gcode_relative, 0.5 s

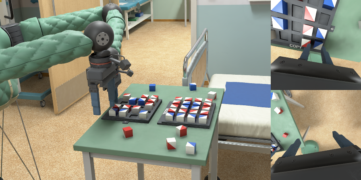R 847 -374 269, 0 0 -100, 0 -100 0, 110. L 686 88 74, 2 0 -100, 0 -100 0, 36. Camera 1276 -1335 695, -30 89 -35, 95 30 -5

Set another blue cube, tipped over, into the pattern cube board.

T1 G91 G1 X-0.2 Y0.4 Z0.3
T2 G91 G1 X18.6 Y96.4 Z4.9 A0.2 B-12.4 C2.7 S45.9
